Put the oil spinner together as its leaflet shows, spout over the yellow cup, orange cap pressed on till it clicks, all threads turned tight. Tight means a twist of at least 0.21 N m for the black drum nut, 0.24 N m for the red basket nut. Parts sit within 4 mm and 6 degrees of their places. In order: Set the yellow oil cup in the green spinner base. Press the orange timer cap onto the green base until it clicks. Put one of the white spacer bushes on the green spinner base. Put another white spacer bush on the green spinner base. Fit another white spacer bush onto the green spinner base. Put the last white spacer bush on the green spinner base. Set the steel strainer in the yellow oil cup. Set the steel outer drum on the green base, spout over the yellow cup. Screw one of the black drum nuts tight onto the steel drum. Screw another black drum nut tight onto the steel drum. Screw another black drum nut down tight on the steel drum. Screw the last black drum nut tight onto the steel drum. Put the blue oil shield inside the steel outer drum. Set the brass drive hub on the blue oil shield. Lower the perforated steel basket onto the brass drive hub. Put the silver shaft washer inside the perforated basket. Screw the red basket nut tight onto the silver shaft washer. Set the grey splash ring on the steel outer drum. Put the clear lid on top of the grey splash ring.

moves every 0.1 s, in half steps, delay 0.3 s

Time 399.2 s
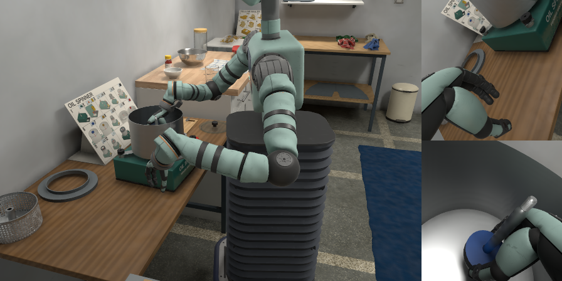C526 R444653575512595471403505477034t513508605i513572605m505538552e499630655 L457649482499600500568500427033t512483605i520438605m505438605e541614448

Ri500501500
Rt500498500i500502500
R503498501t500498500i500502500
Rt500497500i500503500
Rt500494500i500506500m500499504
Ri500504500m500498506
Rm500499507
Rm500500505
Rm500500504
hold
Rm500500502
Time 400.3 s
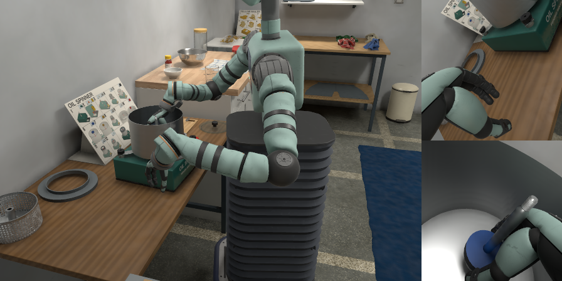C526 R444653575512595471403505477043t513501605i513578605m505536558e499630655 L457649482499600500568500427033t512483605i520438605m505438605e541614448

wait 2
R501474502
R501448502t500502500i500496500
R503436503t500504500i500494500
R503428507t500504500
R502418516t500504500
